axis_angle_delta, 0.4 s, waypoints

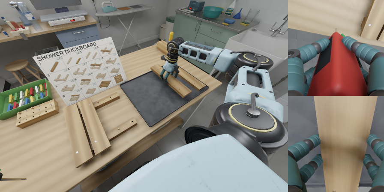R 467 -471 77, 0 -1 -100, 0 -100 1, 63, tips 18 -28 130, 19 51 131, -19 51 131, -19 -28 131. L 328 278 262, 0 0 -100, 20 -98 0, 15, tips 22 15 129, 19 -16 130, -19 -15 129, -19 18 130. Base. Head -34 52. Camera 116 -43 555, 52 -35 -78, -56 -83 0

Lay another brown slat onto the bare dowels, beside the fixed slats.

right position: -0.2 15.7 1.7; rotation: 0.86 0.48 0.18 0.5; gripper: 4.8; thumb: 0.0 2.5 -0.9; index: 0.0 -4.7 -0.7; middle: 0.0 -4.7 -0.7; ring: 0.0 3.9 -1.9
left position: 0.0 0.1 0.1; rotation: -0.44 -0.90 0.06 0.1; gripper: 0.1; thumb: -0.3 -3.0 -1.8; index: -0.2 4.3 -3.2; middle: -0.1 4.3 -3.8; ring: -0.2 -4.5 -3.2
base: 0.0 0.0 0.0
